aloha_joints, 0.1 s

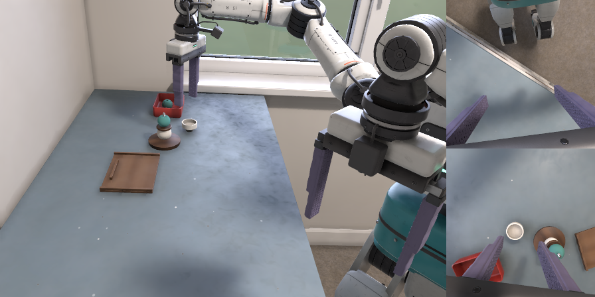R joints 49 124 -57 76 -69 92 -152, 149 -720 114, 0 0 -100, 94 35 0, 66. L joints 117 -1 -82 80 -64 101 -95, 365 -74 193, 0 0 -100, 0 100 0, 128. Torso joints 215. Base. Camera 782 78 555, -61 -61 -51, -73 68 6
[2.046, -0.017, -1.428, 1.392, -1.117, 1.770, -1.652, 1.00, 0.863, 2.164, -1.001, 1.322, -1.199, 1.613, -2.648, 0.52, 0.215, 0.000, 0.000, 0.000]

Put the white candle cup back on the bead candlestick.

[2.046, -0.018, -1.428, 1.391, -1.118, 1.770, -1.652, 1.00, 0.907, 2.180, -1.107, 1.351, -1.196, 1.554, -2.631, 0.52, 0.215, 0.000, 0.000, 0.000]
